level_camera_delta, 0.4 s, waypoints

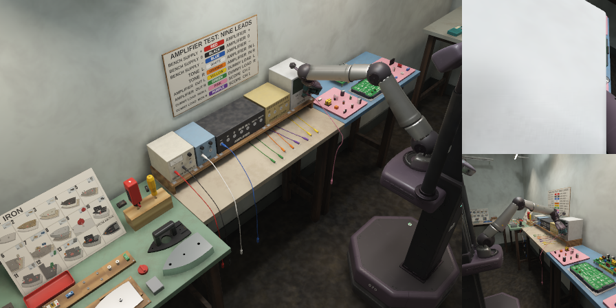R 325 1207 1841, -20 97 13, 76 7 65, 9, tips 15 29 107, 18 63 108, 6 44 66, -10 42 58, -21 41 52. Base. Camera 2113, -4 65 76, 100 6 0

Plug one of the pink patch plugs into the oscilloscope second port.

R507495491500500500499t502501499i500501499m500499508r500499505l500499504 B500500500
